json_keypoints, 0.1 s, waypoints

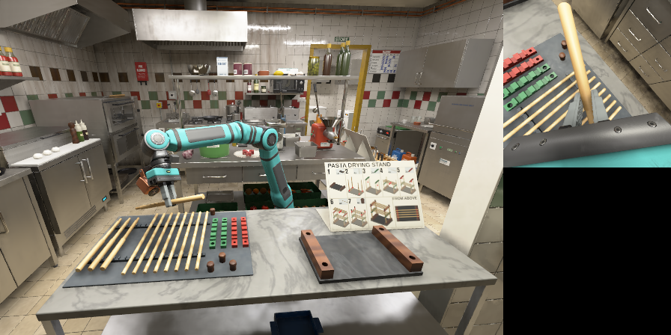R 400 -712 207, 56 9 -83, 61 -72 33, 17. Base. Camera 1146 -753 589, -85 40 -34, 42 91 0
{"arm": {"points": [333.7, -722.7, 306.5, 389.1, -698.2, 201.3, 411.5, -724.9, 213.3]}, "base": [0.0, 0.0, 0.000]}

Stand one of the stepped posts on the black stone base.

{"arm": {"points": [360.8, -679.3, 314.9, 423.2, -651.5, 215.2, 444.6, -666.4, 228.7]}, "base": [0.7, -0.7, 0.000]}
